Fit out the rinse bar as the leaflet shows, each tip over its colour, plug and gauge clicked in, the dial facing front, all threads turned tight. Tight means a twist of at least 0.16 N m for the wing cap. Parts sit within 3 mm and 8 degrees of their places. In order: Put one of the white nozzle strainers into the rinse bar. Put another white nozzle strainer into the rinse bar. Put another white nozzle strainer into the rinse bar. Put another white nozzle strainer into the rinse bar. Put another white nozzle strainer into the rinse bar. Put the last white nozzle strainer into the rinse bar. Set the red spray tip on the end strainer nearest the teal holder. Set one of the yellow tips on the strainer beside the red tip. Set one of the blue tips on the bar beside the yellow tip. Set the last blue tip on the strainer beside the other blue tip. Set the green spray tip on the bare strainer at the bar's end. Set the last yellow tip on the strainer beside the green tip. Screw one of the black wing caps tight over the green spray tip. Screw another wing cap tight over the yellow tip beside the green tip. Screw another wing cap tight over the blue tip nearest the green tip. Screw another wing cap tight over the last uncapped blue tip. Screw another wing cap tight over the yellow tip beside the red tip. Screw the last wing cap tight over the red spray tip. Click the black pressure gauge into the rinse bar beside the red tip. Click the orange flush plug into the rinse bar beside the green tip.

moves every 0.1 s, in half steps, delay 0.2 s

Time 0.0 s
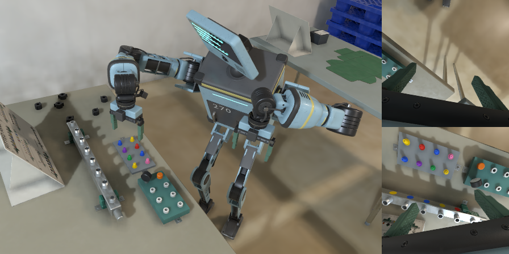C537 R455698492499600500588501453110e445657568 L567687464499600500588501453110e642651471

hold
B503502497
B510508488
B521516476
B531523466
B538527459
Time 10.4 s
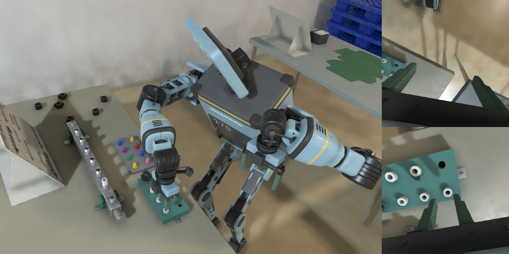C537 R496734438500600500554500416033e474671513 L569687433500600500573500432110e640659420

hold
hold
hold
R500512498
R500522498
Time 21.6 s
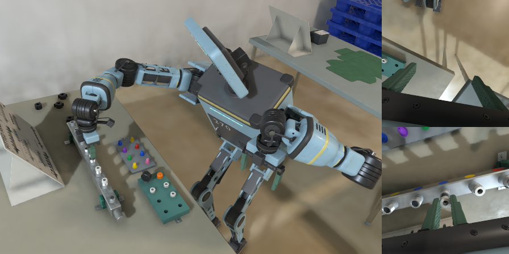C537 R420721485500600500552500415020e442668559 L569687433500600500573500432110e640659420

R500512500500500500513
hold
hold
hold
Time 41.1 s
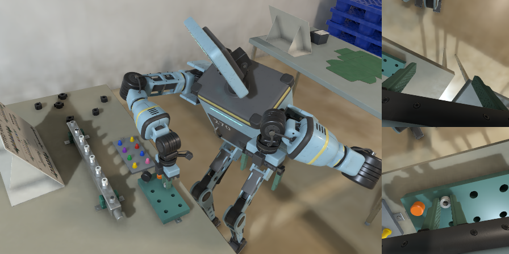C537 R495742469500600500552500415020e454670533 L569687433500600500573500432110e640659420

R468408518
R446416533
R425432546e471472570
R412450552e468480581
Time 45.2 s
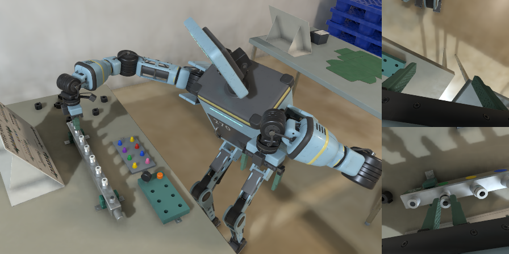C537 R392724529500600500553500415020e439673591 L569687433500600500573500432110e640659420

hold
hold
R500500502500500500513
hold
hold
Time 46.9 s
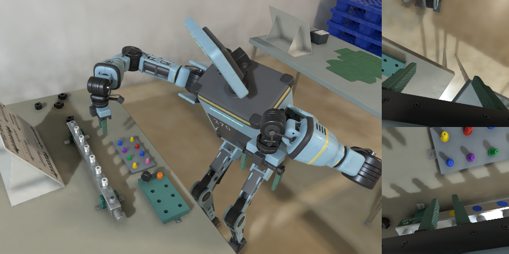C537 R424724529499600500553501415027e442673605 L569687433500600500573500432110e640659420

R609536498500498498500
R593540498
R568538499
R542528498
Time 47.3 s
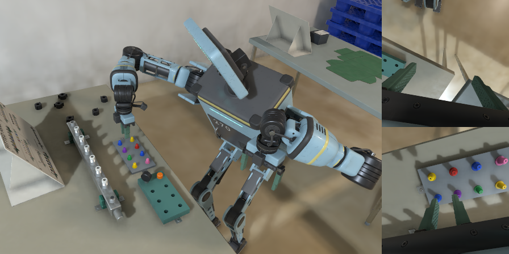C537 R448731529499600500553500415027e442675606 L569687433500600500573500432110e640659420

R518514500
R504504499
hold
hold
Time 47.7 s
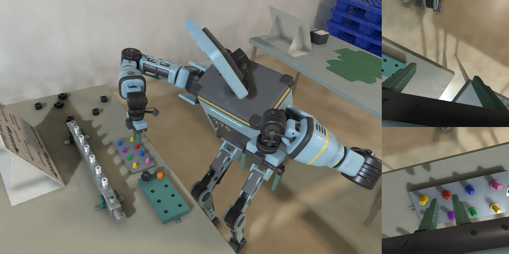C537 R458737528500600500554500416027e442676604 L569687433500600500573500432110e640659420

R498516498
R497530496
R499532496
R500526498
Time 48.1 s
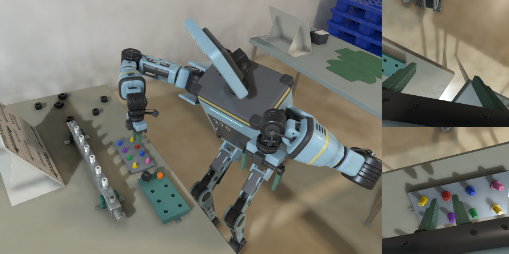C537 R457739528500600500554500416027e441676604 L569687433500600500573500432110e640659420

R500518500
R500508500500500500482
R500502500
hold
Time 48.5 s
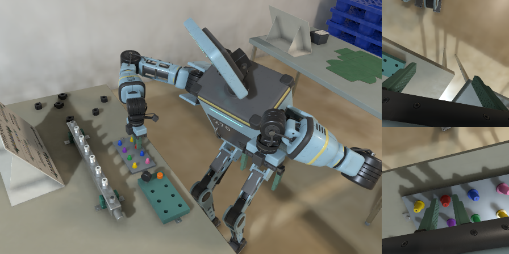C537 R457744528500600500554500416027e441678603 L569687433500600500573500432110e640659420

hold
R500498500
R500480498e501486496
R497460490
R489450465
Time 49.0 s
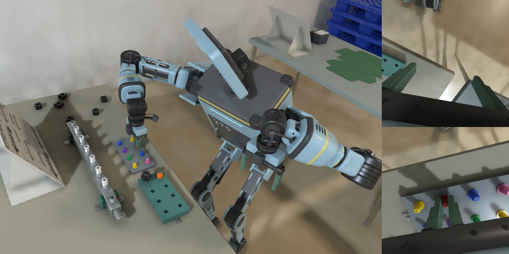C537 R457744528500600500554500416012e441678603 L569687433500600500573500432110e640659420

R481448436
R476446410500502500500
R473450401e494466408
R472454397500500500500e501464399
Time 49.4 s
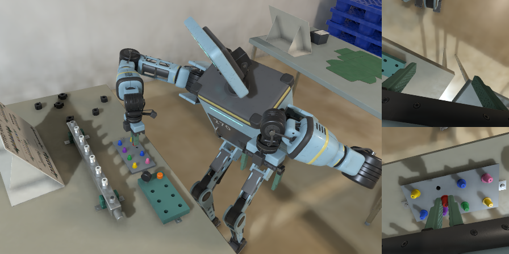C537 R456736523500600500554500416012e440673597 L569687433500600500573500432110e640659420

R470456395500500500500
R469460391
R469464391
R469464391
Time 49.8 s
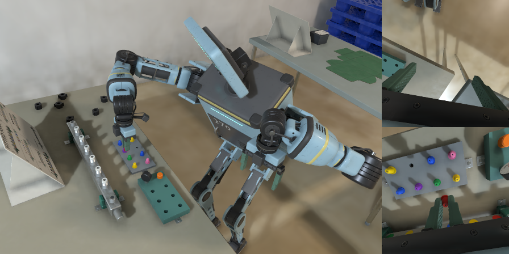C537 R450725501500600500553500415012e440666575 L569687433500600500573500432110e640659420

R470468393
R470472397e543492396
R471478403498502502500e549498397
R475488419e550502407
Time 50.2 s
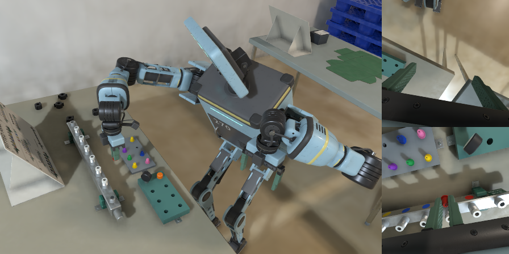C537 R444717478501600501553500415012e445665552 L569687433500600500573500432110e640659420

R479500434e548510421
R487504459
hold
hold
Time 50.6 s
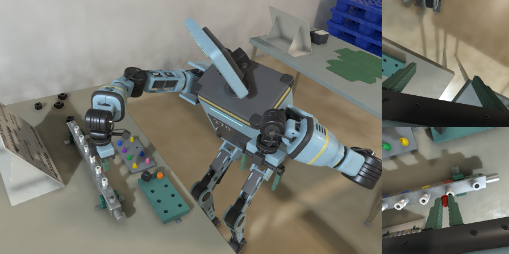C537 R439713457501600500552500415012e456665532 L569687433500600500573500432110e640659420

R496502503
hold
hold
hold
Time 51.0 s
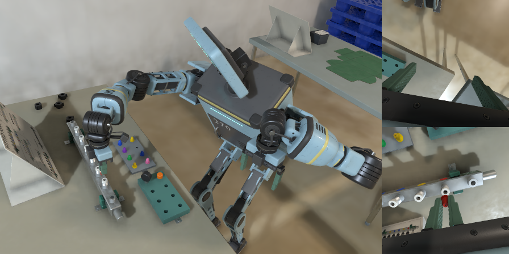C537 R438713455500600500552500415012e458666530 L569687433500600500573500432110e640659420

R502514502
R504530501
R502538502
R500534500
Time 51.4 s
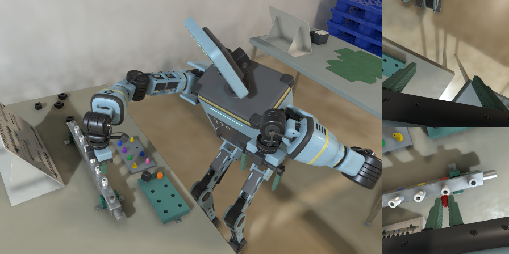C537 R438714455500600500552500415012e457666530 L569687433500600500573500432110e640659420

R500524500
R500514500
R500506500
hold
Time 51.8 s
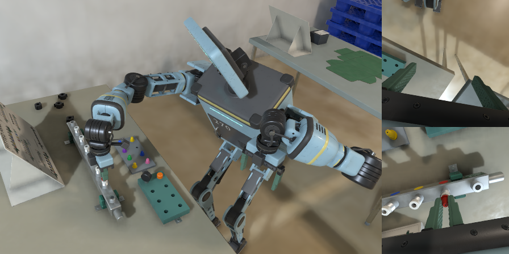C537 R439721455500600500552500415012e456669531 L569687433500600500573500432110e640659420

hold
R500502500500500500515
hold
hold
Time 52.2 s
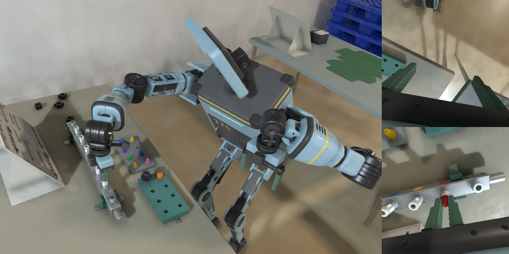C537 R439722455500600500552500415014e456670531 L569687433500600500573500432110e640659420

hold
R500488502
R503468504
R511464519
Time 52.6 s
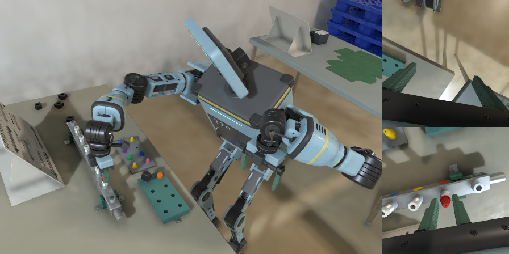C537 R439722455500600500552500415027e456670531 L569687433500600500573500432110e640659420

R524476547
R536494572
R544510585
R546524591
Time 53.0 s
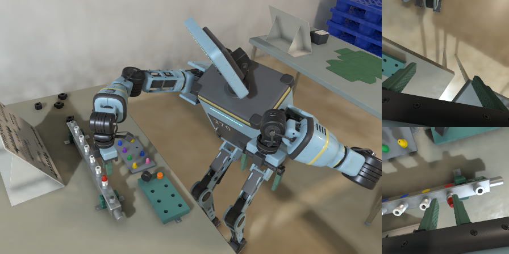C537 R441717460500600500552500415027e452666537 L569687433500600500573500432110e640659420

R549536594e467502587
R549546594e473508584
R546558591502500498500e478518576
R540564577e482524565
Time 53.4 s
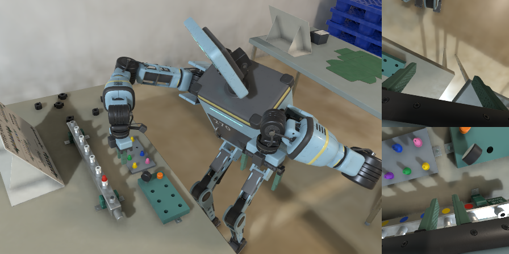C537 R452722482499600499552500415027e444665557 L569687433500600500573500432110e640659420

R529564553e489522540
R516550528e494520517
R506528511
hold
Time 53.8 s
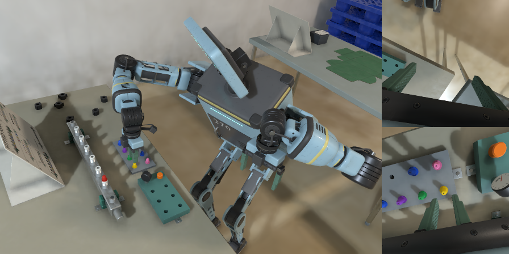C537 R459734495500600500552500415027e440669570 L569687433500600500573500432110e640659420

hold
hold
R502514498
R502528498
R500532500
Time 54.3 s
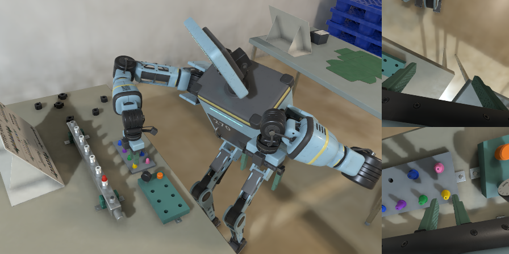C537 R459737497500600500552500415027e439671571 L569687433500600500573500432110e640659420

R500526500
R500516500
R500508500
hold
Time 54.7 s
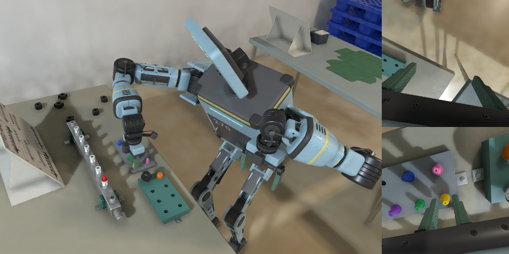C537 R459743496500600500552500415027e439674570 L569687433500600500573500432110e640659420

hold
R500500500500500500482
hold
hold
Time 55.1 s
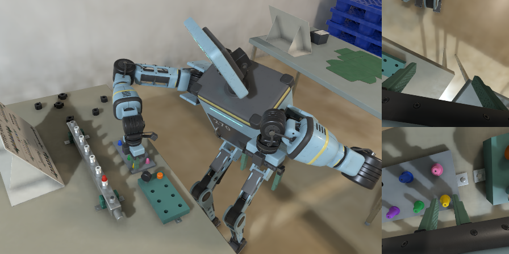C537 R459744496500600500552500415027e439674570 L569687433500600500573500432110e640659420

hold
R500496500
R498480500
R496460497
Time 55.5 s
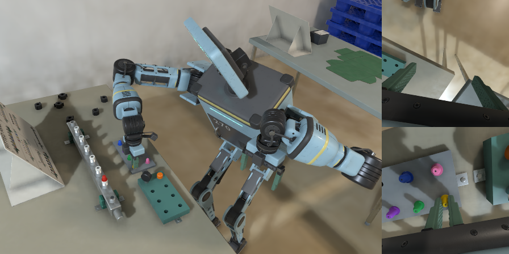C537 R459744496500600500552500415012e439674570 L569687433500600500573500432110e640659420

R480444483
R463434467e508472481
R448432456500498500500e510470470
R439434448e513472460
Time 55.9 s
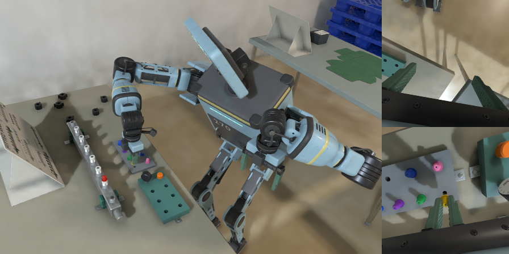C537 R458737495500600500552500415012e439671570 L569687433500600500573500432110e640659420

R434440444
R434444440
R432452440
R434458442
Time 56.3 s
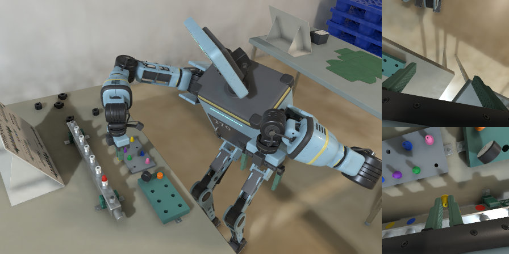C537 R447724486501600500553500415012e442666562 L569687433500600500573500432110e640659420

R446476455
R461494467
R478502483
hold
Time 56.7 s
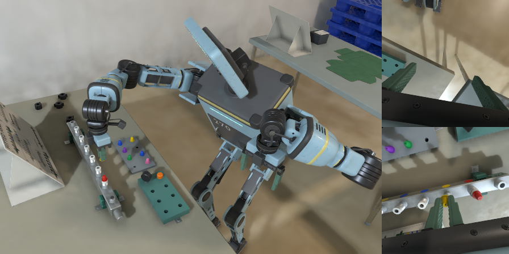C537 R432713472501600500553500415012e447665548 L569687433500600500573500432110e640659420

hold
R500502500
R500504500
R500516498
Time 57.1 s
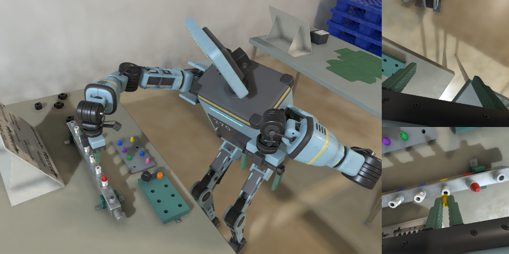C537 R429714470500600500553500415012e448665545 L569687433500600500573500432110e640659420

R500528498
R500534500
R500532500
R500524500
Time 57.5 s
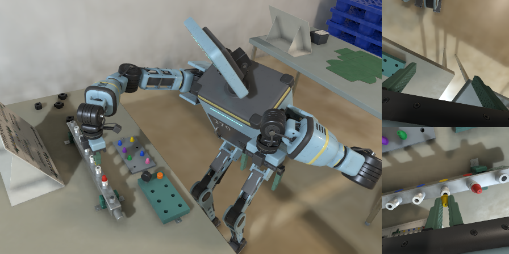C537 R429717470500600500553500415012e448667545 L569687433500600500573500432110e640659420

R500512500
R500504500
hold
hold
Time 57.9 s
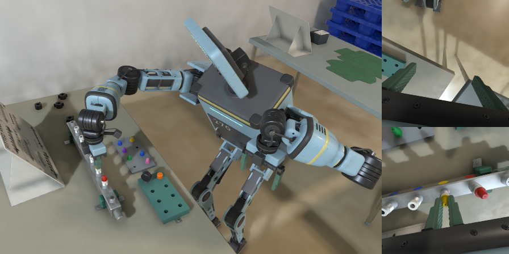C537 R429722470500600500553500415012e447669545 L569687433500600500573500432110e640659420

R500502500500500500515
hold
hold
hold
R500488502
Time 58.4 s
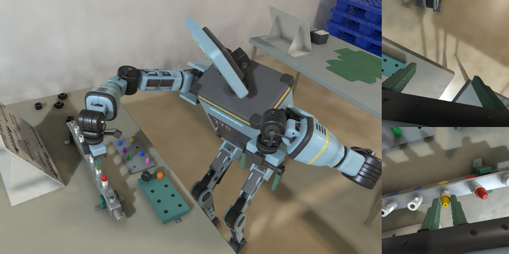C537 R429722470500600500553500415021e447670545 L569687433500600500573500432110e640659420

R503470504
R514464516e497474523
R534474542e484474550
R551490566e476482578
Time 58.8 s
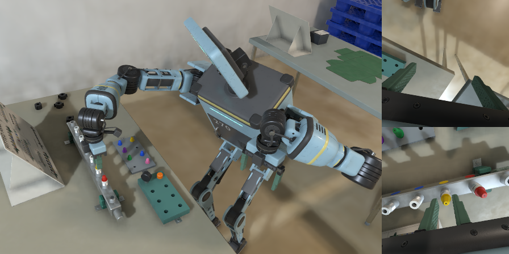C537 R429720470500600500553500415027e447668546 L569687433500600500573500432110e640659420

R563506582e474494590
R568518588e478498594
R570524590
R570532588
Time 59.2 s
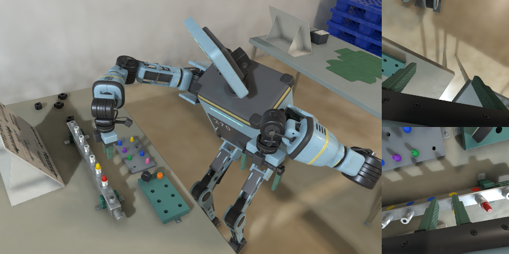C537 R439717483500600500553500415027e443664561 L569687433500600500573500432110e640659420

R568538586
R566546584e495516569
R563554578
R551556564
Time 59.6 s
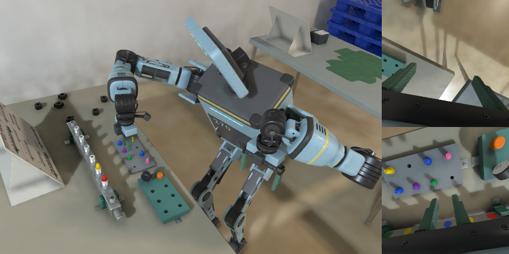C537 R452722499500600499553500415027e440667578 L569687433500600500573500432110e640659420

R534554542
R517540520
R507518507
R502504502500498500500
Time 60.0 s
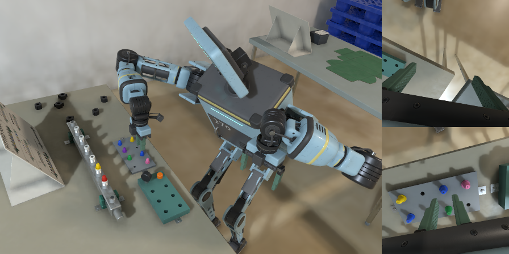C537 R464735515500600499553500415027e439671589 L569687433500600500573500432110e640659420

R500500500
hold
R498508498
R498522500
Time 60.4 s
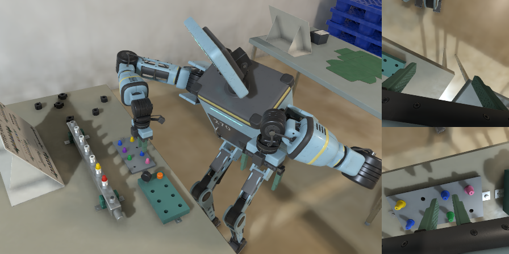C537 R465737516500600500554500416027e439673589 L569687433500600500573500432110e640659420

R500530500
R500530500
R500522500
R500512500
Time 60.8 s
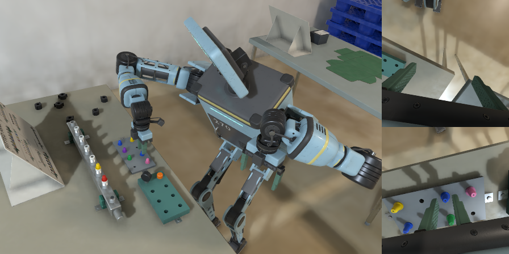C537 R465741516500600500554500416027e439674589 L569687433500600500573500432110e640659420

R500504500
hold
R500500500500500500482
hold
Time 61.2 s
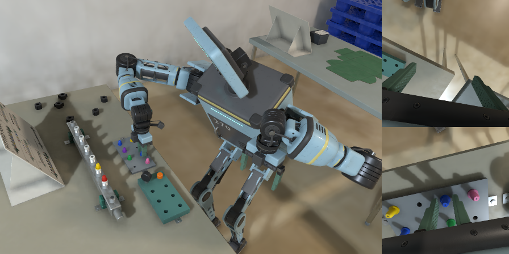C537 R465744516500600500554500416027e438676588 L569687433500600500573500432110e640659420

hold
hold
R500496500
R498480500e504484497
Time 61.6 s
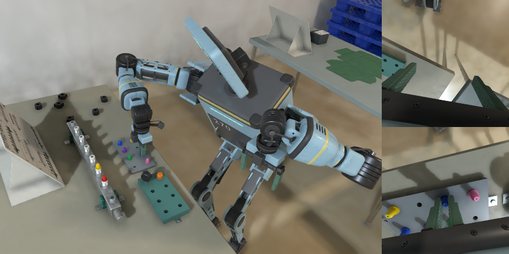C537 R465744516500600500554500416013e438676588 L569687433500600500573500432110e640659420

R494462497
R476448483
R456442470
R438442456
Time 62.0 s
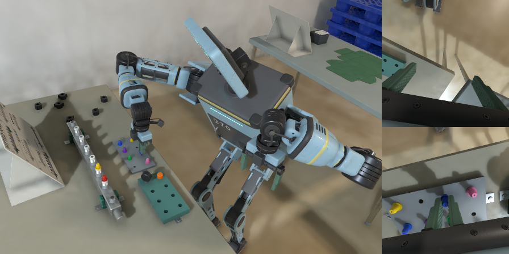C537 R464742516500600500554500416012e439673589 L569687433500600500573500432110e640659420

R427444449
R422448446e503478459
R420450446500498500500e504478455
R418454444e505482449
